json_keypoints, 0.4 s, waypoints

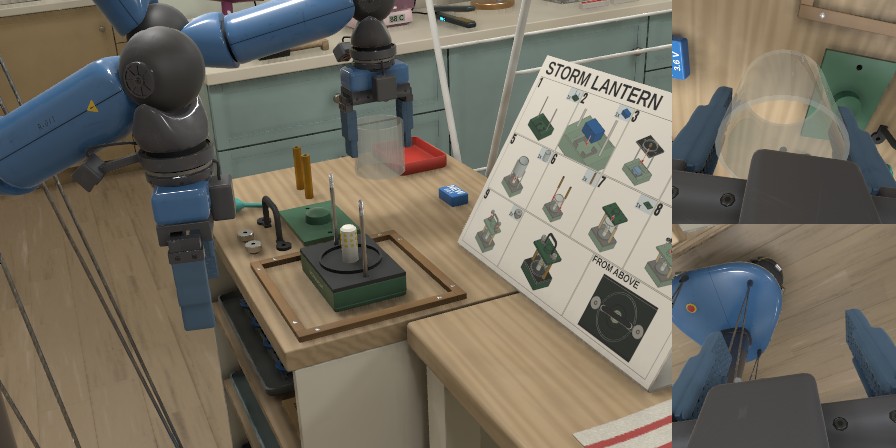R 312 -334 160, 1 0 -100, 0 -100 0, 94. L 561 144 135, 0 0 -100, -97 -25 0, 80. Base. Camera 404 -1068 539, 6 91 -40, 99 -10 -8
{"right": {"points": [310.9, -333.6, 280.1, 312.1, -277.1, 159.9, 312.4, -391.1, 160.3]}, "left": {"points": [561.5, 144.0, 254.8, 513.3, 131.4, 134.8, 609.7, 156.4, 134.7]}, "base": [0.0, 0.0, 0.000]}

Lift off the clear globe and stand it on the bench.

{"right": {"points": [310.7, -333.4, 280.3, 311.8, -276.9, 160.0, 312.1, -390.9, 160.5]}, "left": {"points": [549.5, 280.3, 210.9, 506.5, 269.5, 90.8, 592.7, 292.0, 91.0]}, "base": [0.1, -0.1, 0.000]}
